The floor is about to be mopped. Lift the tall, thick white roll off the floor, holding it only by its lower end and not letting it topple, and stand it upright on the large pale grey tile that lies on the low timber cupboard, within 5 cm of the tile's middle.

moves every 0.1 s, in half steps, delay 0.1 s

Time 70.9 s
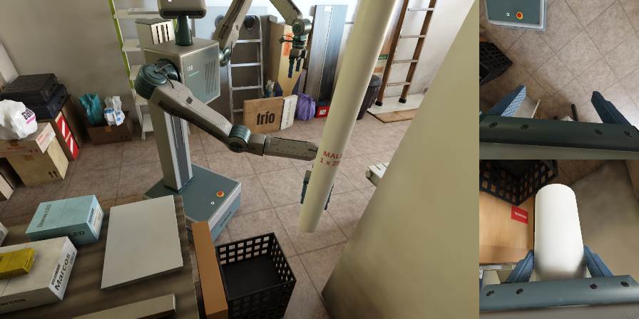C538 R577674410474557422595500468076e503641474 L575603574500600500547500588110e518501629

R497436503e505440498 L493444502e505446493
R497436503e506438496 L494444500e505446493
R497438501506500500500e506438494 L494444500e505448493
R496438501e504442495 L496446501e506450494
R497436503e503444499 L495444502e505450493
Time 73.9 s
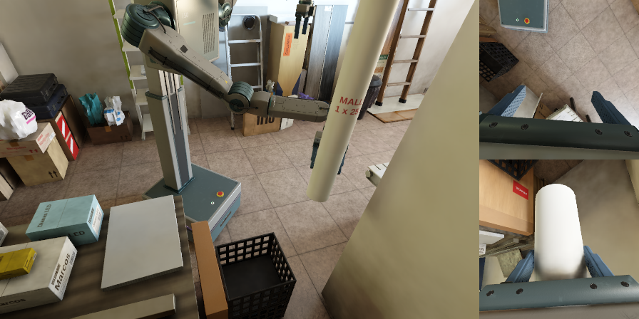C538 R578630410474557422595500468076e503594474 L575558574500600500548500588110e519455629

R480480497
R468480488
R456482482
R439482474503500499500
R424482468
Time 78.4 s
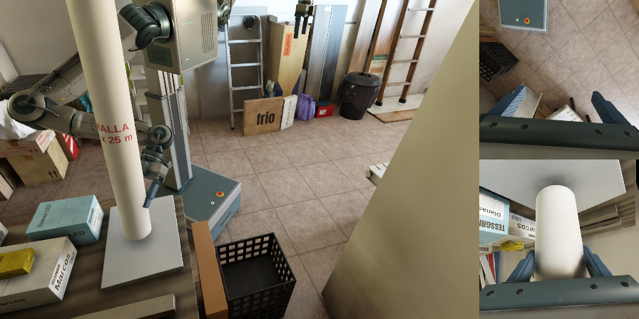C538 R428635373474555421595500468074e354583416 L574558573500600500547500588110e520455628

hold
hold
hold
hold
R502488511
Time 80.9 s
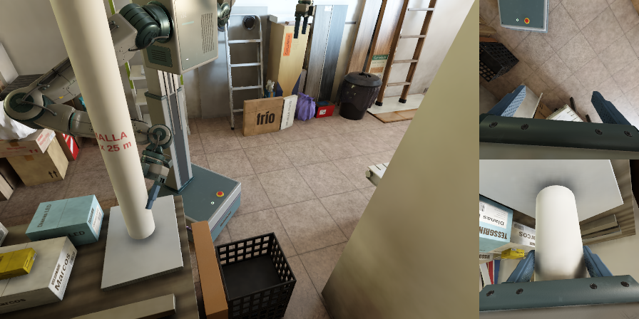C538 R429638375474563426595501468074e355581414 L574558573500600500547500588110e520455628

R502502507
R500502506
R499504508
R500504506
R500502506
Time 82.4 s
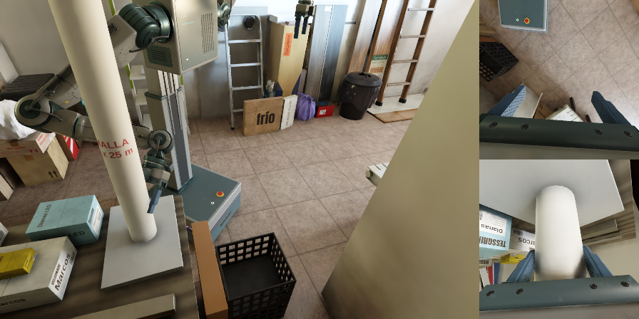C538 R429643375475563426595500468074e354588420 L574558573500600500547500588110e520455628

R500490506500500500500
R502494507505500498500
R502496507
R502498507505500498500
R499504504502500501536
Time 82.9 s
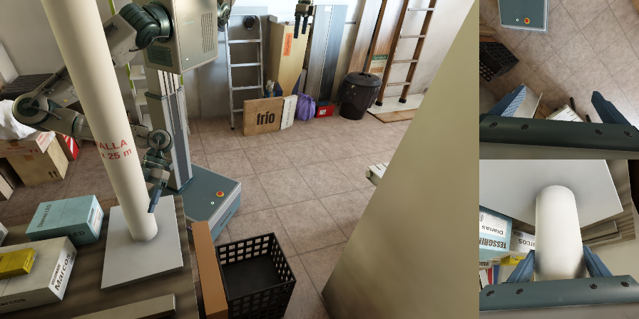C538 R429643375476565428595499468074e354586419 L574558574500600500547500588110e520455628

hold
hold
hold
R497500501
hold
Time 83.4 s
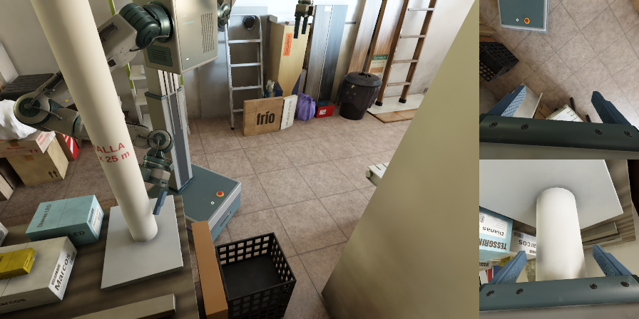C538 R429644376476565428595500468110e354587419 L574558574500600500547500588110e520455628

R497498501
R502496511
R506492525
R513488545
R518484562
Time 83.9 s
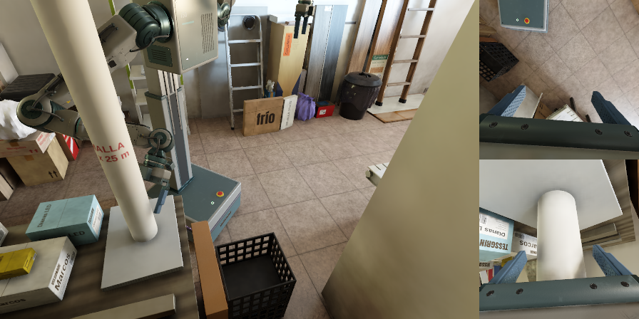C538 R430644378476565428595500468110e354589421 L574558574500600500547500588110e520455628

R524482581
R529482591
R527482590
R525484579
R517486559
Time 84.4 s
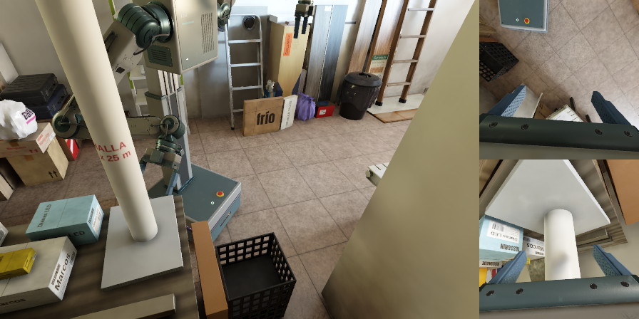C538 R435641395476565428595500468110e358610441 L574558574500600500547500588110e520455628

R511490540
R505494521
hold
hold
hold
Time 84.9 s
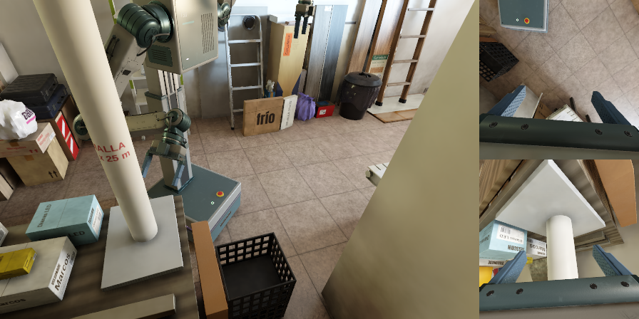C538 R438639402476565428595500468110e363620455 L575558574500600500547500588110e520455628

hold
R498498499
R499500497
R498502495
hold
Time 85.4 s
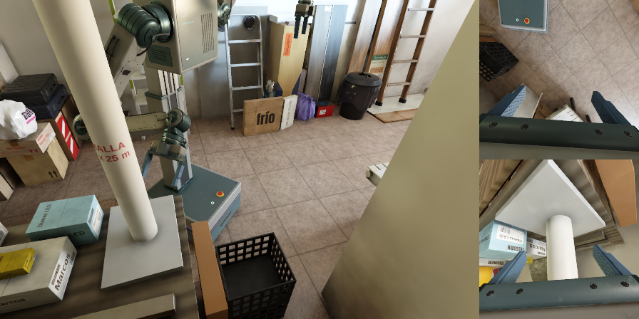C538 R438639401476565428595500468110e363620455 L575558574500600500547500588110e520455628

hold
hold
hold
hold
hold
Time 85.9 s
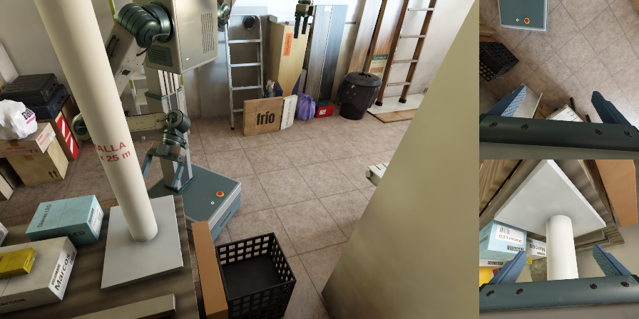C538 R438640401476565428595500468110e363620455 L574558574500600500547500588110e520455628

hold
hold
hold
hold
hold
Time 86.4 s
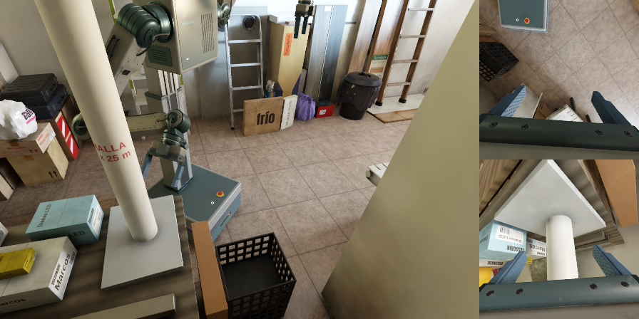C538 R438640401476565428595500468110e363620455 L574558574500600500547500588110e520455628

done
